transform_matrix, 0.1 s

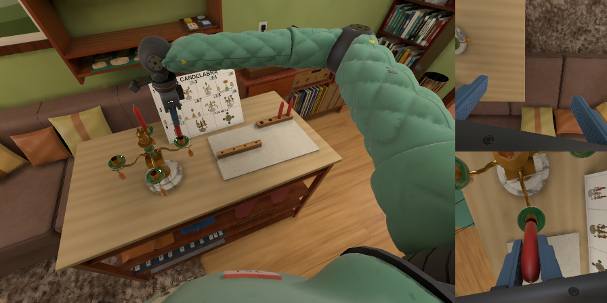R 642 47 294, -1 3 -100, 97 23 -1, 19. L 538 598 556, 0 0 -100, 0 100 0, 110. Base. Head -9 50. Camera 137 -64 705, 63 -8 -78, -16 -99 -3
right matrix: -0.232 0.973 -0.013 0.642 0.972 0.233 0.030 0.047 0.032 -0.006 -0.999 0.294; gripper: 0.019
left matrix: -1.000 -0.002 -0.002 0.538 -0.002 1.000 0.000 0.598 0.002 0.000 -1.000 0.556; gripper: 0.110
base: 0.000 0.000 0.000
head: -0.163 0.875

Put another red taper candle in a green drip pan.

right matrix: -0.232 0.973 -0.008 0.642 0.972 0.232 0.030 0.047 0.031 -0.001 -1.000 0.279; gripper: 0.000
left matrix: -1.000 -0.005 -0.001 0.537 -0.005 1.000 0.000 0.600 0.001 0.000 -1.000 0.557
